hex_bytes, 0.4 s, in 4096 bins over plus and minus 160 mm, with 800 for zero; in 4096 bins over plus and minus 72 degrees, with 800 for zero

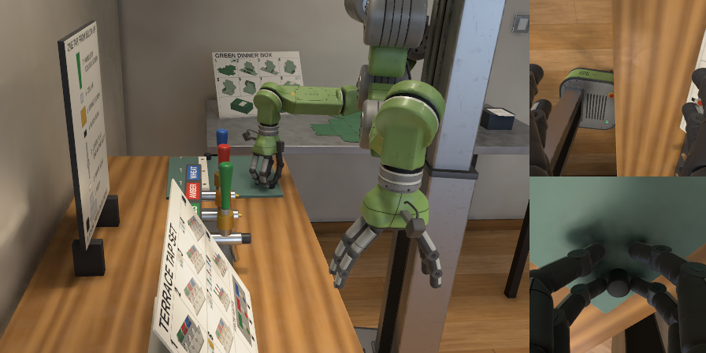R 31 620 1431, 0 100 0, 57 0 82, 19, tips 18 -18 146, 18 17 146, -18 19 147, -18 -19 147. L 204 440 673, 0 100 0, -100 0 -7, 126, tips 18 74 147, 18 -74 147, -18 -74 147, -18 74 147. Base. Camera 648, 2 39 92, 100 -4 0

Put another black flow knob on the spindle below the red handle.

800800800800800800F3780083C8008007C080080083D7FD8007DC802800800800800800800000800800800800800800800800800800800800800800800
